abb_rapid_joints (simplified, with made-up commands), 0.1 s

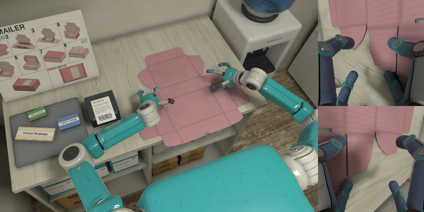R joints 30 57 -21 113 50 -60 75, 558 -298 904, 71 29 -65, 66 -61 44, 92, tips 0 -53 124, 53 0 124, 0 52 124, -53 0 123. L joints 64 31 -63 104 25 -72 122, 556 22 895, 72 -28 -63, -62 -67 -41, 66, tips 0 40 123, 39 0 123, 0 -39 123, -38 0 123. Torso joints 391. Base. Camera -70 240 1901, 48 -20 -85, -35 -94 2
T_ROB_R: MoveAbsJ [29.7,56.8,-21.3,112.6,49.8,-60.0,75.4], v10, fine, tool0;
T_ROB_R: g_MoveTo 91.6;
T_ROB_R: Set_thumb [0.0,-52.9,123.6];
T_ROB_R: Set_index [52.6,0.0,123.5];
T_ROB_R: Set_middle [0.0,52.1,123.6];
T_ROB_R: Set_ring [-52.8,0.0,123.0];
T_ROB_L: MoveAbsJ [64.4,30.6,-62.6,104.5,24.7,-72.2,121.8], v10, fine, tool0;
T_ROB_L: g_MoveTo 65.6;
T_ROB_L: Set_thumb [0.0,39.6,122.9];
T_ROB_L: Set_index [39.3,0.0,123.0];
T_ROB_L: Set_middle [0.0,-39.3,123.0];
T_ROB_L: Set_ring [-38.3,0.0,122.9];
Set_torso [390.8];
Set_base [0.0,0.0,0.0];

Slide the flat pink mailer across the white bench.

T_ROB_R: MoveAbsJ [24.3,59.9,-18.6,118.3,50.3,-59.6,77.4], v300, fine, tool0;
T_ROB_R: g_MoveTo 92.2;
T_ROB_R: Set_thumb [0.0,-53.3,123.8];
T_ROB_R: Set_index [52.9,0.0,123.5];
T_ROB_R: Set_middle [0.0,52.5,123.6];
T_ROB_R: Set_ring [-61.0,0.0,122.1];
T_ROB_L: MoveAbsJ [63.9,29.7,-64.1,109.2,22.8,-76.5,125.4], v200, fine, tool0;
T_ROB_L: g_MoveTo 65.8;
T_ROB_L: Set_thumb [0.0,39.9,123.0];
T_ROB_L: Set_index [39.7,0.0,123.1];
T_ROB_L: Set_middle [0.0,-39.7,123.1];
T_ROB_L: Set_ring [-45.5,0.0,123.1];
Set_base [-0.1,0.0,0.0];
